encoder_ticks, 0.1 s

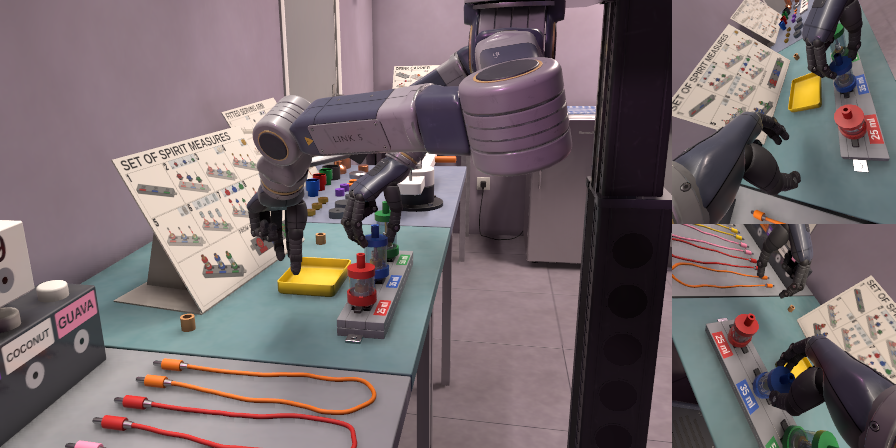R joints 8 58 -100 118 21 -88 78, 300 81 110, 0 1 -100, 85 53 0, 36, tips 15 20 124, 24 71 125, 7 72 125, -10 43 56, -22 42 51. L joints 86 79 -101 107 102 -55 -47, 394 269 133, 0 0 -100, -50 87 0, 52, tips 15 -13 124, 23 -80 125, 6 -80 125, -10 -41 66, -22 -39 59. Torso joints 657. Base. Camera 98 1115 447, 24 -93 -28, -97 -24 -4
2143,2709,905,3393,2285,1044,2934,36,15,20,124,24,71,125,7,72,125,-10,43,56,-22,42,51,3029,2944,900,3265,3211,1420,1512,52,15,-13,124,23,-80,125,6,-80,125,-10,-41,66,-22,-39,59,657,0,0,2048

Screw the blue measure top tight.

2048,2688,945,3355,2265,894,3085,22,17,35,121,23,65,124,6,64,123,-10,43,56,-21,41,51,3029,2944,899,3265,3210,1421,1512,52,16,-13,124,24,-80,125,6,-81,125,-10,-41,66,-21,-40,59,658,0,0,2048
